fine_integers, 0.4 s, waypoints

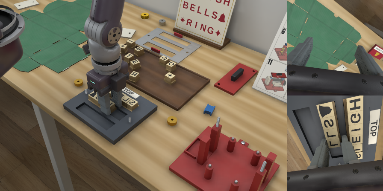R 272 -294 830, 0 0 -100, 91 -41 0, 30. L 459 198 1052, 0 0 -100, 0 100 0, 94. Base. Camera -277 -563 1396, 71 23 -66, 30 -95 -1
27245,-29430,83004,-26372,-17041,-45,2993,45908,19824,105190,-1,-31393,-20,9400,0,0,0

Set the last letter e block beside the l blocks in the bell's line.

27914,-29409,85232,-26445,-17076,-128,2993,45799,19812,105233,-1,-31406,-12,9400,-7,-3,1
